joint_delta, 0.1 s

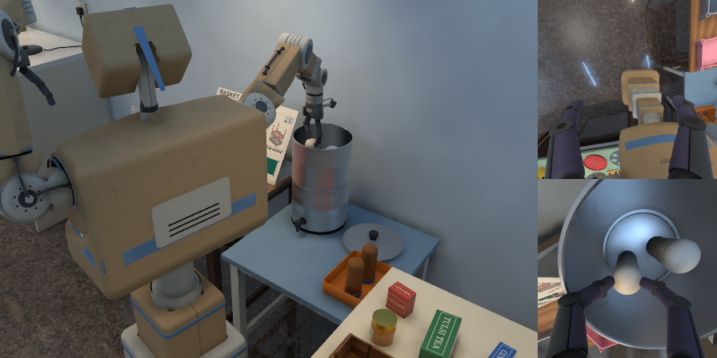R joints -44 123 -34 62 -9 50 -52, 251 -736 326, -1 0 -100, -95 31 0, 34, tips 0 -26 145, 0 25 146. L joints 162 -5 -146 75 -58 82 -114, 378 156 660, 0 0 -100, 0 -100 0, 126, tips 0 75 146, 0 -74 147. Torso joints 494. Base. Camera -886 450 1145, 65 -56 -51, -65 -76 0

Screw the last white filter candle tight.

R508479564485386497709485t500527489i500461481 L499499499499501500500500 B500500500
